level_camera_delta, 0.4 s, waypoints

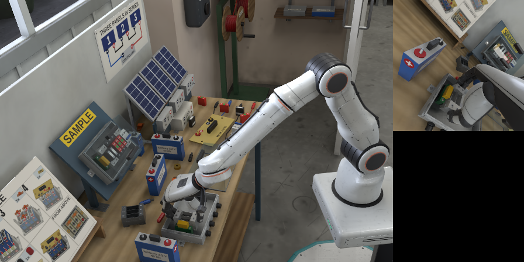R -131 1045 964, 7 99 15, -95 2 33, 73, tips 22 19 177, 34 113 178, 9 113 177, -14 60 80, -31 60 72. Base. Camera 1102, -5 58 81, 100 9 0

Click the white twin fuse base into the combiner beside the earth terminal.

R501515500500500500485t506560481i497468493m499470492r500502499l501500500
